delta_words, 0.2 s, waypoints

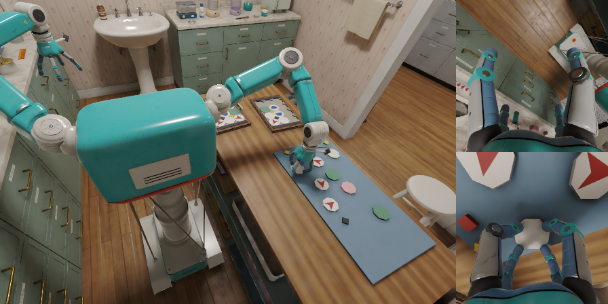R 360 735 603, 0 100 0, -72 0 -69, 44, tips 0 -27 122, 30 0 123, 0 30 123, -30 0 123. L -694 494 892, 0 100 0, 91 0 41, 126, tips 0 73 123, 73 0 123, 0 -73 123, -73 0 123. Base. Camera 768, 4 74 68, 100 -6 0

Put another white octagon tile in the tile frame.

R left 2 up 20 away 16 ccw 1 close 15t500510496i482500494m500482494r518500494 L right 0 B500500500
